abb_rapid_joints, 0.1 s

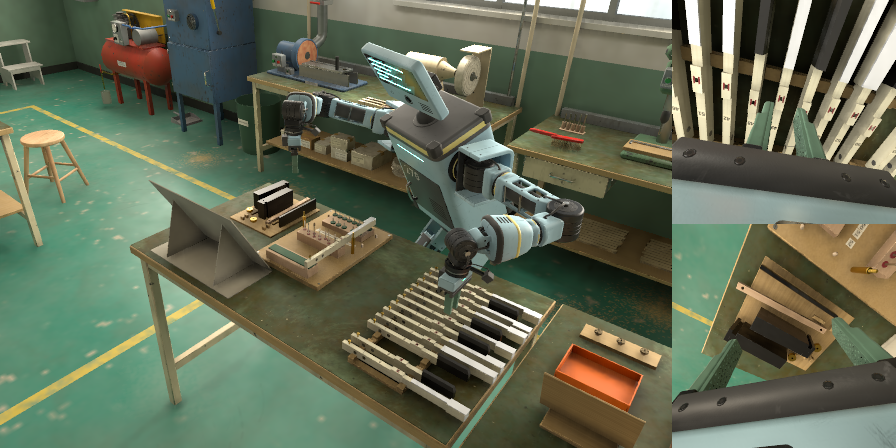R joints 126 54 -84 104 -81 102 -108, 489 -288 222, 0 0 -100, 35 94 0, 110. L joints 112 98 -91 113 89 -85 -50, 350 535 88, 0 0 -100, 91 42 0, 26. Torso joints 411. Base. Camera 1163 1436 1032, -38 -77 -50, -90 44 1
T_ROB_R: MoveAbsJ [125.6,54.1,-84.0,104.1,-81.1,101.5,-108.3], vmax, fine, tool0;
T_ROB_R: g_MoveTo 110.0;
T_ROB_L: MoveAbsJ [112.2,97.7,-91.3,112.7,88.6,-85.1,-50.3], vmax, fine, tool0;
T_ROB_L: g_MoveTo 25.6;
Set_torso [411.4];
Set_base [0.0,0.0,0.0];

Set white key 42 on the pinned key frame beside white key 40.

T_ROB_R: MoveAbsJ [125.6,54.1,-84.0,104.0,-81.1,101.5,-108.3], vmax, fine, tool0;
T_ROB_L: MoveAbsJ [112.1,98.0,-92.2,112.2,88.1,-84.1,-52.0], vmax, fine, tool0;
